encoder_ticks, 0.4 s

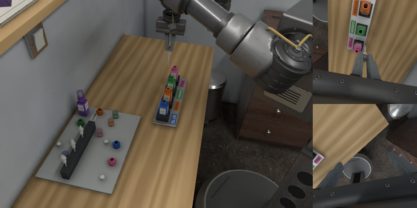R joints 107 33 -112 99 -76 12 155, 541 -266 204, 0 0 -100, 0 -100 0, 110. L joints 110 7 -114 89 -69 20 111, 547 80 221, 0 0 -100, 87 50 0, 10. Torso joints 766. Base. Camera -69 847 815, 48 -55 -68, -73 -68 3
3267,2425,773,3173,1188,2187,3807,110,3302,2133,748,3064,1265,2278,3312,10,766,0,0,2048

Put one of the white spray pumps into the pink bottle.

3267,2425,774,3174,1189,2187,3808,110,3286,2065,759,3014,1265,2283,3335,0,766,0,0,2048
